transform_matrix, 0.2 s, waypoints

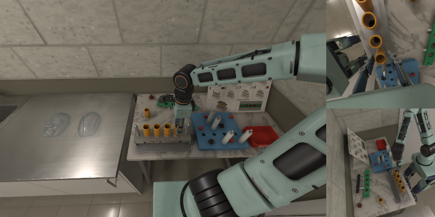R 331 47 152, 0 0 -100, 100 0 0, 48. Base. Camera -1 132 647, 68 -2 -74, -3 -100 0
matrix: 0.000 1.000 -0.004 0.331 1.000 0.000 0.000 0.047 0.000 -0.004 -1.000 0.152; gripper: 0.048
base: 0.000 0.000 0.000

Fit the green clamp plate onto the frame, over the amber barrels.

matrix: 0.000 1.000 -0.004 0.331 1.000 0.000 0.000 0.047 0.000 -0.004 -1.000 0.174
